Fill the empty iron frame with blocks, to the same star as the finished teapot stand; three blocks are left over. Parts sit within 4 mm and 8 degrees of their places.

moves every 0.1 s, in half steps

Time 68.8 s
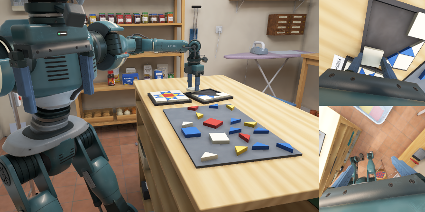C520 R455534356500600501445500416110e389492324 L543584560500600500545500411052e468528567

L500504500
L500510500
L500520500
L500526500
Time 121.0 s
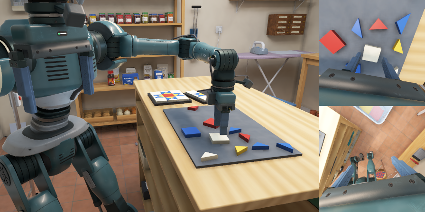C520 R455534356500600501445500416110e389491324 L546582429500600500503500400061e528526503

hold
hold
L498520500
L498536502500500502500
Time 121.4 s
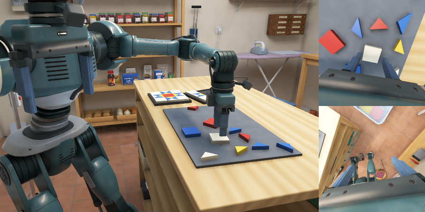C520 R455534356500600501445500416110e389491324 L545585429500600500503500400061e528526503

L498538502
L500526500
L500514500
L500506500
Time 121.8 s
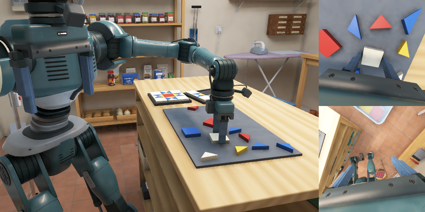C520 R455534356500600501445500416110e389491324 L545589429499600500503500400061e528529503

hold
L500500500500500500484
hold
hold
